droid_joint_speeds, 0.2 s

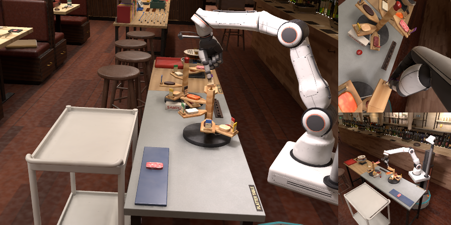R joints 5 21 74 -60 107 29, 608 -124 256, -32 15 -93, 28 -93 -25, 0, tips 21 57 176, 23 76 178, 9 64 90, -14 60 80, -31 59 73. Torso joints 413. Base. Camera -88 1497 789, 45 -80 -39, -86 -51 5

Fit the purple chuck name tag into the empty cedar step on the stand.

[-0.27, -0.36, 0.60, -0.23, -0.54, 0.77, 1.00, 0.000, 0.000, 0.000, 0.000, 0.000, 0.000, 0.000, 0.000, 0.000, 0.000, 0.000, 0.000, 0.000, 0.000, 0.000, 0.000, 0.000, 0.000, 0.00]
